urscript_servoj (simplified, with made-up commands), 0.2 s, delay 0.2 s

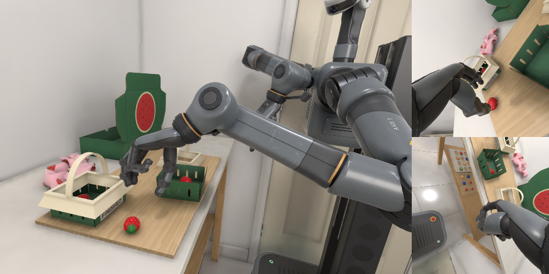R joints 107 21 -79 131 88 -88 92, 251 114 949, -19 -43 -88, 77 49 -40, 0, tips 35 77 94, 30 110 120, 6 40 65, -13 37 59. L joints -22 56 21 127 36 -66 13, 469 507 917, 12 31 -94, -99 -1 -13, 50, tips 16 -14 124, 27 -80 125, 6 -80 125, -13 -40 67. Torso joints 589. Base. Camera 228 859 1141, 30 -92 -27, -94 -33 7
right: servoj([1.8738, 0.3706, -1.3774, 2.2936, 1.5356, -1.5382, 1.6098])
right: rq_move(255)
right: set_thumb([0.035, 0.077, 0.094])
right: set_index([0.030, 0.110, 0.120])
right: set_middle([0.006, 0.040, 0.065])
right: set_ring([-0.013, 0.037, 0.059])
left: servoj([-0.3907, 0.9858, 0.3695, 2.2249, 0.6273, -1.1481, 0.2280])
left: rq_move(122)
left: set_thumb([0.016, -0.014, 0.124])
left: set_index([0.027, -0.080, 0.125])
left: set_middle([0.006, -0.080, 0.125])
left: set_ring([-0.013, -0.040, 0.067])
set_torso([0.589])
set_base([0.000, 0.000, 0.0000])

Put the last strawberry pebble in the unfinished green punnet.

right: set_index([0.029, 0.110, 0.120])
left: servoj([-0.4197, 0.9677, 0.3280, 2.1575, 0.5700, -1.0288, 0.1382])
left: rq_move(121)
left: set_thumb([0.016, -0.013, 0.124])
set_base([0.000, 0.000, 0.0002])
